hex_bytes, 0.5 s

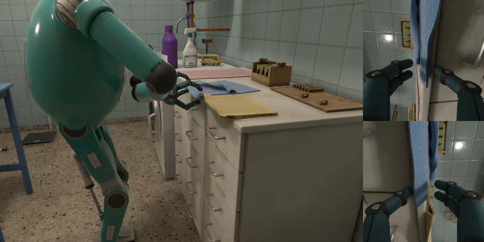R 64 273 1080, 97 11 21, 10 -99 3, 38, tips 0 -28 145, 12 27 146, -12 27 146. L 21 271 1279, 97 12 20, -12 99 -3, 38, tips 0 28 146, 12 -27 146, -12 -27 147. Base. Camera 1133, 0 34 94, 100 1 0

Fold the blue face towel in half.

7FF82A7F8800800800D1E80085F7FF8007B57FF8007B57FF7FC7CB7E2800800800D548007A180080085C7FF80085B7FF800800800
